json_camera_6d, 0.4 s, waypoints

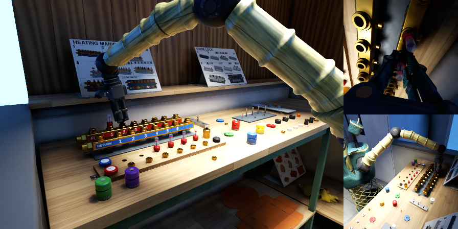R -222 10 881, 15 92 36, -57 -22 79, 21. Base. Camera 1218, 0 -97 -25
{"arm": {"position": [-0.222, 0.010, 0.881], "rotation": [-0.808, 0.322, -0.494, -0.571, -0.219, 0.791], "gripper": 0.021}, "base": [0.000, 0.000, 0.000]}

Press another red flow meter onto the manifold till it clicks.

{"arm": {"position": [-0.222, 0.010, 0.881], "rotation": [-0.808, 0.321, -0.494, -0.571, -0.219, 0.791], "gripper": 0.040}, "base": [0.000, 0.000, -0.001]}
